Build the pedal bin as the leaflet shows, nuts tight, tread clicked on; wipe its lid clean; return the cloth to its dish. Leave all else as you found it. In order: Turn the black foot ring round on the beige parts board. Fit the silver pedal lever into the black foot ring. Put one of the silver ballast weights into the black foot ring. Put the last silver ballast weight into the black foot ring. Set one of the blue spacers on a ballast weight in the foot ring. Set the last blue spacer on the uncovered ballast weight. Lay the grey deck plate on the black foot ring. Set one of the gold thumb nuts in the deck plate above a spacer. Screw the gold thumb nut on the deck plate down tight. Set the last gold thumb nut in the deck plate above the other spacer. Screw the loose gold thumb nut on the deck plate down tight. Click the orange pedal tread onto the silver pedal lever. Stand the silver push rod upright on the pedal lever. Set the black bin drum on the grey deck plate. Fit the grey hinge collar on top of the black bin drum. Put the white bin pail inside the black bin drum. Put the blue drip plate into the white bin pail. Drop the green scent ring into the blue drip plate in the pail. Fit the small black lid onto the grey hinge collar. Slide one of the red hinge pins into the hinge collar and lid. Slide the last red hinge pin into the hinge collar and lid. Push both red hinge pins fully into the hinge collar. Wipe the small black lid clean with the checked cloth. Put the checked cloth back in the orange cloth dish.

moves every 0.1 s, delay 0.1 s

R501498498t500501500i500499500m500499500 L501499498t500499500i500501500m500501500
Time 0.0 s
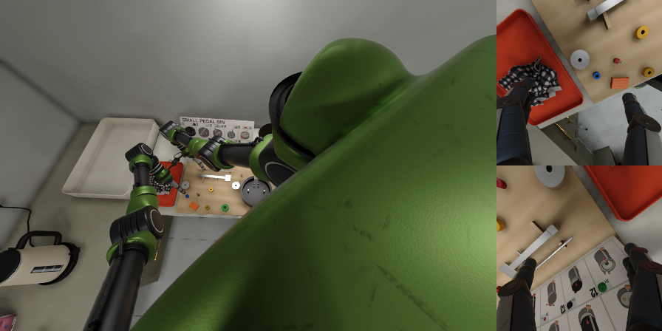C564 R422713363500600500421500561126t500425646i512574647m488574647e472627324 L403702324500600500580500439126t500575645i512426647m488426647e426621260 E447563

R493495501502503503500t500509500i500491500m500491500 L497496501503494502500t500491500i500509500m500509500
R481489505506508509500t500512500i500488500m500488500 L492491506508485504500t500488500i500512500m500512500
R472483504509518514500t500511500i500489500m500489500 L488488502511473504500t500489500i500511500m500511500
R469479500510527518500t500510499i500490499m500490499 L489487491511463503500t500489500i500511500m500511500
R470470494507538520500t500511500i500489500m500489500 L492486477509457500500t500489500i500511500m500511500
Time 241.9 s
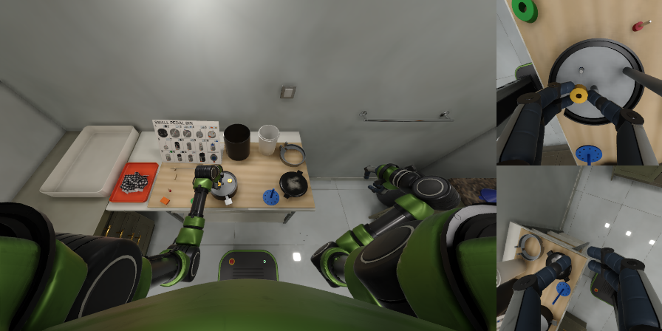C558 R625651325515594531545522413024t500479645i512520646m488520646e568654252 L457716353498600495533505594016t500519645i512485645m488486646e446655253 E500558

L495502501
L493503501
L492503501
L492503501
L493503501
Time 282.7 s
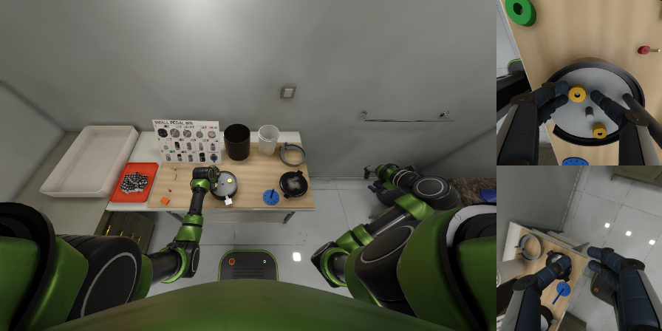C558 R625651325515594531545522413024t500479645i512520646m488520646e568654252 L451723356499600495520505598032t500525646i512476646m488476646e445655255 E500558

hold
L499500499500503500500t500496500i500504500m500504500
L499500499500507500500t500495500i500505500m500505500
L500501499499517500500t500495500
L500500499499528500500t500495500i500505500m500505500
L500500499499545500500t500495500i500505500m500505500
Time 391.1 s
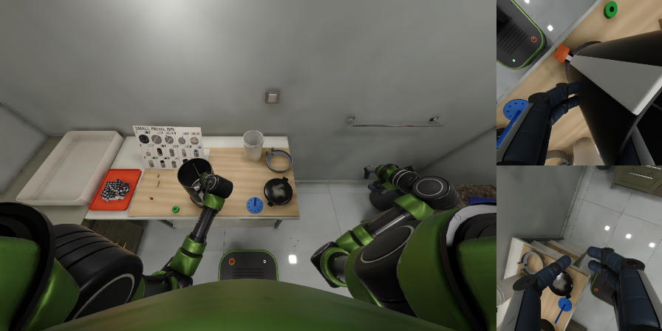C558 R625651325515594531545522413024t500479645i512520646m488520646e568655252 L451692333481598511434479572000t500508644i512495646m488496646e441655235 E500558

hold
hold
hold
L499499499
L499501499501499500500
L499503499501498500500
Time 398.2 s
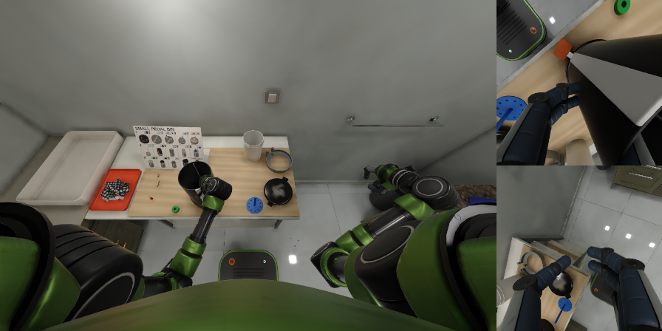C558 R624651325515594531545522413024t500479645i512520646m488520646e568655253 L451697333484598514427479565000t500508643i512495645m488495645e441655234 E500558

L501503498502500502500
L500503497502500502500
L500503497502500502500
L501504497502500502500
L501504497502500502500
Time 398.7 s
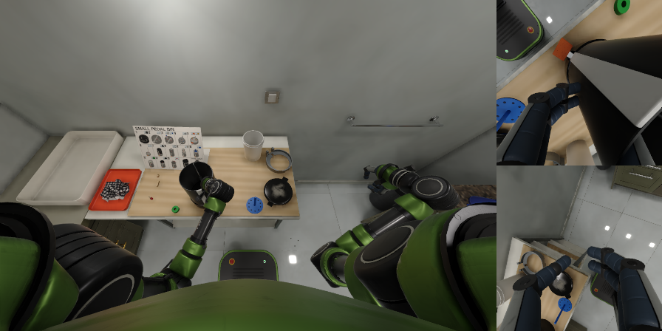C558 R624651325515594531545522413024t500479645i512520646m488520646e568655253 L451699333481597516428476565000t500508643i512495645m488495645e440655234 E500558

L500504497502500502500
L500504498
L499505499
L499505499
L499505499
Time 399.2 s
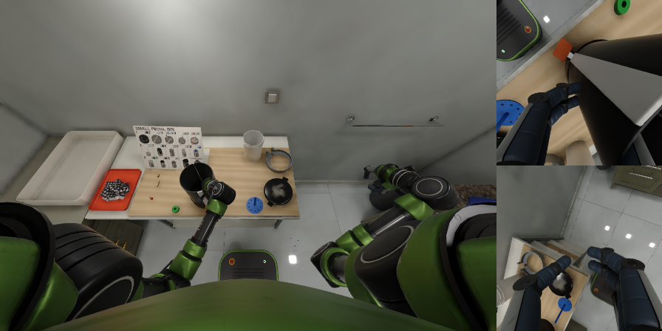C558 R624651325515594531545522413024t500479645i512520646m488520646e568655253 L452700333479596517428473564000t500508643i512495645m488496645e440655233 E500558

L499507499
L499508499
hold
L498508499
hold
hold
L499499500
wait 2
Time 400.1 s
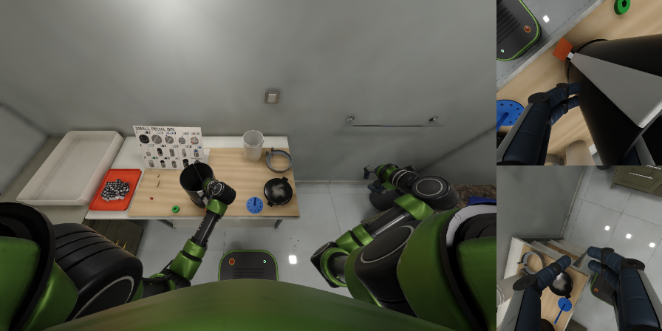C558 R624651325515594531545522413024t500479645i512520646m488520646e568655253 L452700333479596517428473564000t500508643i512496645m488496645e440655234 E500558

L499500500501500501500
L499499499
hold
hold
L499499499500500500500
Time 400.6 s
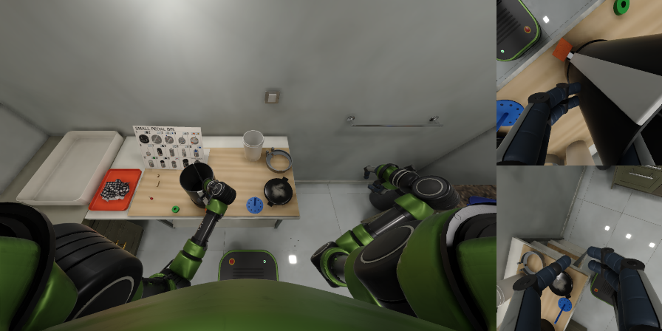C558 R624651325515594531545522413024t500479645i512520646m488520646e568655253 L452700332479596517428473564000t500508643i512495645m488496645e440655233 E500558

hold
L499499499501500501500
hold
hold
hold
L499500499500500500500t500484492i500513494m500513494
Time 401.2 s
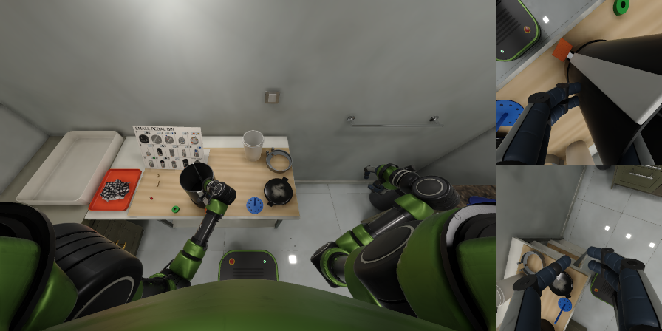C558 R625651325515594531545522413024t500479645i512520646m488520646e568655253 L452700332479596517428473564000t500508643i512495645m488496645e440655233 E500558

Lt500497499i500502499m500502499
Lt500501500i500499500m500499500
Lt500502500i500498500m500498500
Lt500503500i500497500m500497500
Lt500506500i500492500m500491500
Lt500516500i500483500m500482500
Lt500518501i500485501m500485501
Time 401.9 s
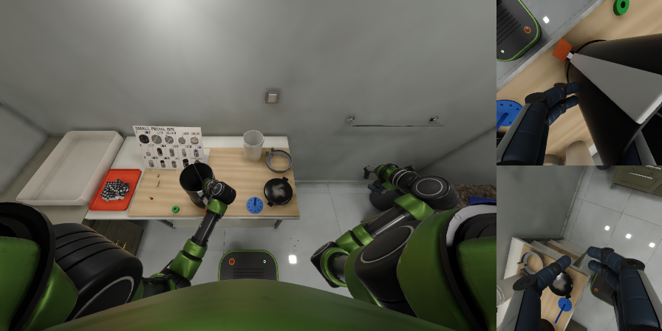C558 R624651325515594531545522413024t500479645i512520646m488520646e568655253 L452700333479596517428473564004t500512644i512491646m488491646e440655233 E500558

Lt500511501i500490501m500491501
Lt500501501
hold
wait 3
L499497499500500499500
L499494499
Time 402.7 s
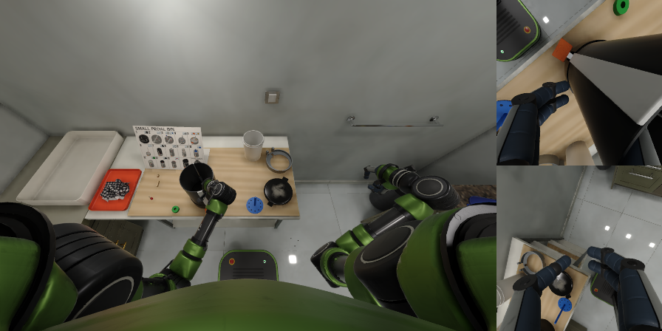C558 R625651325515594531545522413024t500479645i512520646m488520646e568655253 L452700332479596517428473564030t500524645i512477646m488477647e440655233 E500558

L499483499
L499472499
L499462499
L499458499
L499456498
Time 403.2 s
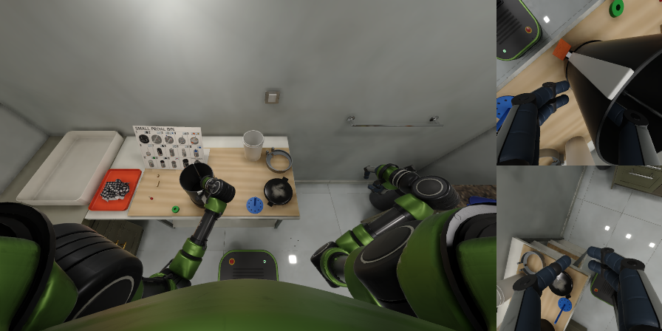C558 R625651325515594531545522413024t500479645i512520646m488520646e568655253 L452693332480596517428473564030t500524645i512477646m488477647e440655233 E500558

L499456498
L498456499
L497457499
L490461498500499499500
L482466497500497498500
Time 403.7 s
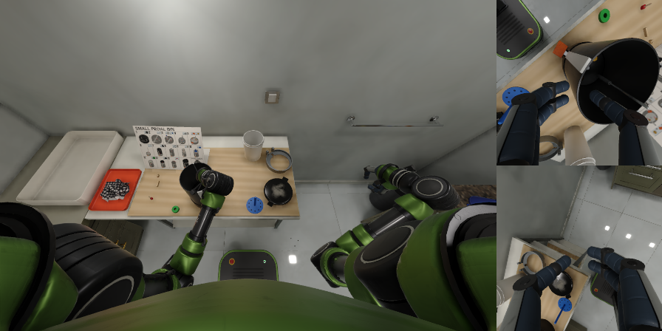C558 R624651325515594531545522413024t500479645i512520646m488520646e568655253 L451676332480596517428473564030t500524645i512477646m488477647e442656237 E500558

L468473495500494497500
L454480494499491497500
L439484492499488496500
L427486491498486495500
L417486490498484494500
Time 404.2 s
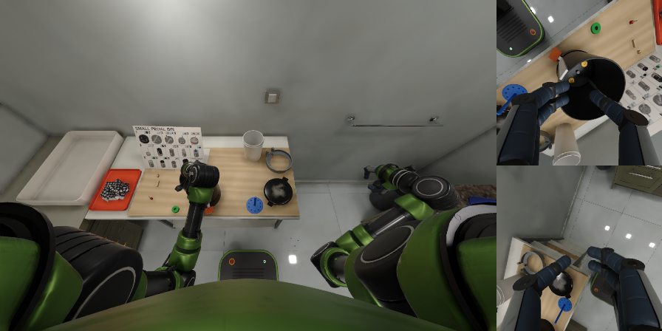C558 R624651325515594531545522413024t500479645i512520646m488520646e568655253 L439665331482597515422477558030t500524645i512477646m488477647e443656238 E500558

L411485490498483494500
L408484489499482494500
L408484489499482494500
L412485489499483495500
L418486490498485495500
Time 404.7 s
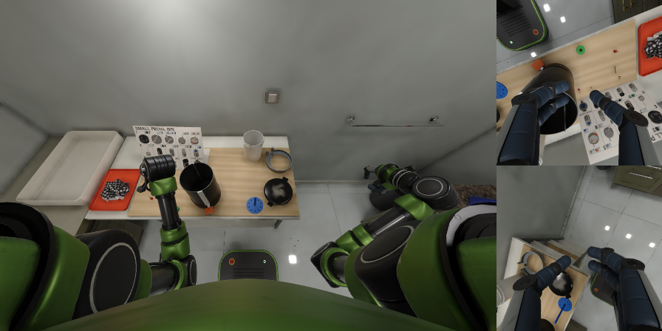C558 R625651325515594531545522413024t500479645i512520646m488520646e568655253 L406660327489599509409486540030t500524645i512477646m488477647e444656246 E500558

L429488491498487496500
L441489492499489497500
L456492494499491498500
L468494495500494498500
L481496497500496499500
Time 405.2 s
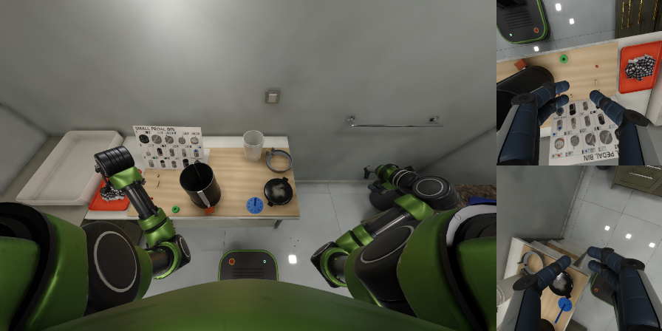C558 R625651325515594531545522413024t500479645i512520646m488520646e568655252 L380655324494600506403493524030t500524645i512477646m488477647e436654258 E500558

hold
hold
hold
hold
R500501499 L500501499
R500507499e500507500 L500506499e500507500
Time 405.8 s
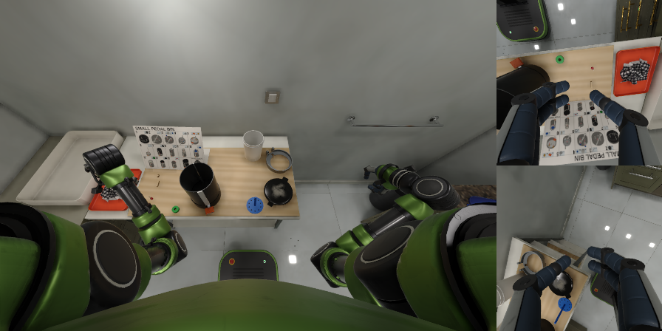C558 R625651325515594531545522413024t500479645i512520646m488520646e568655252 L375655324495600506402494520030t500524645i512477646m488477647e433653261 E500558

R500515499e500515500 L500514498e500515501
R500523499e500523500 L500523498e500523500
R500531499e498527499 L500531499e502528498
R500533499e497529498 L500533499e502529498
R500531499e498529499 L500532499e501529499
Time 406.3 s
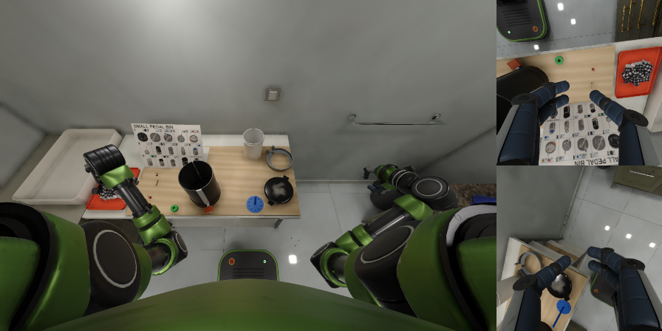C558 R625652325515594531545522413024t500479645i512520646m488520646e568655252 L375655324495600505402494520030t500524645i512477646m488477647e433653261 E500558

R500528499e500529500 L500529499e500529500
R500528498e500529500 L500528499e500529500
R500527499e500529500 L500527499e500529501
R500528499e500529500 L500527499e500528501
R500527499e500528500 L500527499e500528501
